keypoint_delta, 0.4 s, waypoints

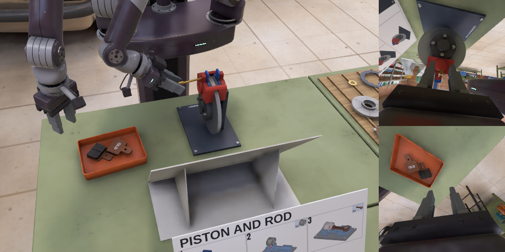R -323 598 586, -10 99 3, -46 -2 -89, 38. L -25 599 755, 75 63 20, -26 0 97, 34. Base. Camera 1619, 1 72 70, 100 -2 0

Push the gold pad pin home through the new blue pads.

R500500500 L499500500509500467492499532
